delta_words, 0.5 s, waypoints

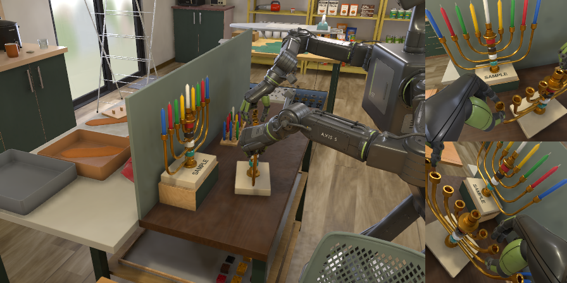R 155 511 1200, 1 100 1, -97 1 -23, 36, tips 15 21 124, 23 71 125, 6 72 125, -10 40 60, -22 40 55. L 128 510 962, 12 86 49, 97 0 -23, 6, tips 15 -31 124, 16 -60 125, 7 -45 63, -10 -43 56, -22 -42 51. Base. Camera 1542, 0 45 89, 100 0 0

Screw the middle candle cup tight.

R left 2 up 7 near 14 tipaway 0 close 1t500501500i500501500m500501500r500500505l501499504 L down 1 tipaway 0 close 6t499482494i503517493m500500500r500500500l501501501 B500500500
